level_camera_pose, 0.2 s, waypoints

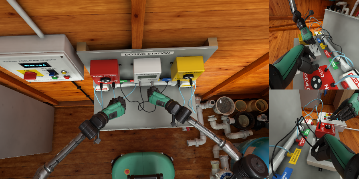R 104 962 264, -8 53 84, -100 -9 -4, 0, tips 14 40 123, 18 50 123, 6 43 70, -10 40 61, -21 39 56. L -76 896 188, -4 63 77, -100 0 -4, 10, tips 15 -29 124, 15 -65 125, 6 -43 74, -10 -40 66, -21 -39 59. Camera 1156, 1 97 26, 100 -1 0
R526741316492553584400491496000t500500500i500500500m500500500r500500500l500500500 L481724297496563577400500496010t500500500i500500500m500500500r500500500l500500500

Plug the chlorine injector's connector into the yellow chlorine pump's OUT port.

R526740317492553584400492496007t502492501i497514502m500500503r499501504l500500502 L481724297497563577400500496011
